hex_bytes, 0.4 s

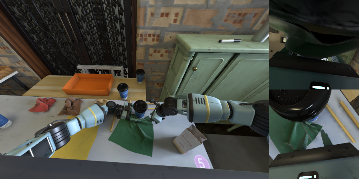R 109 569 299, -34 92 20, 50 0 87, 44. L 31 589 340, 96 27 -6, 6 0 100, 100. Base. Head 3 45. Camera 630, 0 71 71, 100 0 0

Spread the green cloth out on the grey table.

82A85790B91D7D157899A7DA8048BC800800800168800800800800800
